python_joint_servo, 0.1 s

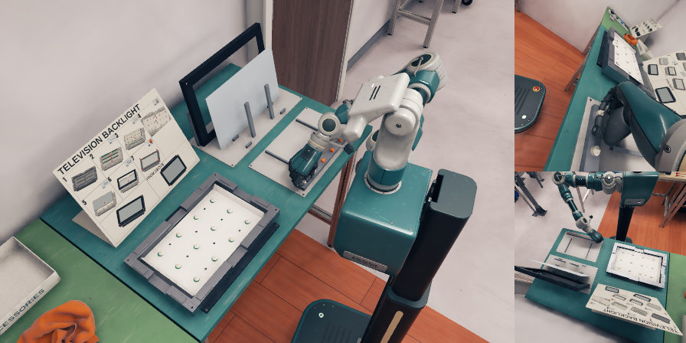R joints 60 98 -95 129 112 -31 -63, 298 -240 11, 3 8 -100, 37 93 8, 3, tips 17 33 106, 18 57 108, 6 44 74, -10 40 66, -21 39 60. Torso joints 700. Base. Camera 29 692 1205, 28 -59 -76, -91 -42 -1
arm.servo_j([1.044, 1.706, -1.665, 2.258, 1.947, -0.536, -1.098])
arm.gripper.move(0.003)
arm.move_thumb(0.017, 0.033, 0.106)
arm.move_index(0.018, 0.057, 0.108)
arm.move_middle(0.006, 0.044, 0.074)
arm.move_ring(-0.010, 0.040, 0.066)
arm.move_little(-0.021, 0.039, 0.060)
torso.move(0.700)
base.move(0.000, 0.000, 0.000)

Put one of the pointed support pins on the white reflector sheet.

arm.servo_j([1.042, 1.705, -1.669, 2.255, 1.951, -0.532, -1.105])
arm.gripper.move(0.002)
arm.move_thumb(0.018, 0.034, 0.106)
arm.move_index(0.018, 0.057, 0.107)
arm.move_middle(0.006, 0.044, 0.072)
arm.move_ring(-0.010, 0.040, 0.064)
arm.move_little(-0.021, 0.039, 0.058)
